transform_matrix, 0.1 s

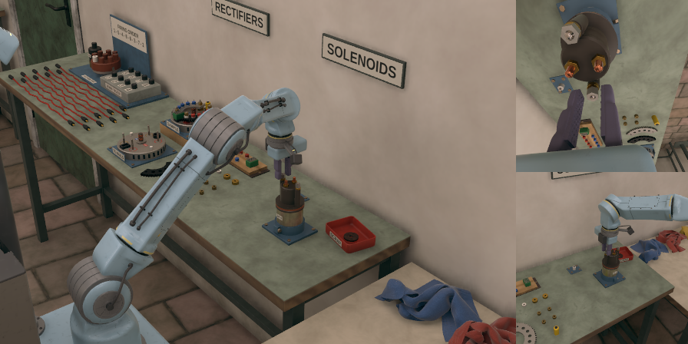R 646 119 166, -1 -1 -100, -100 0 1, 22. Camera -399 -1164 1080, 53 70 -48, 79 -61 -1
matrix: 0.003 -1.000 -0.006 0.646 -1.000 -0.002 -0.006 0.119 0.006 0.007 -1.000 0.166; gripper: 0.022

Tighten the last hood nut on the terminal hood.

matrix: 0.431 -0.902 -0.004 0.647 -0.902 -0.431 -0.003 0.114 0.001 0.005 -1.000 0.166
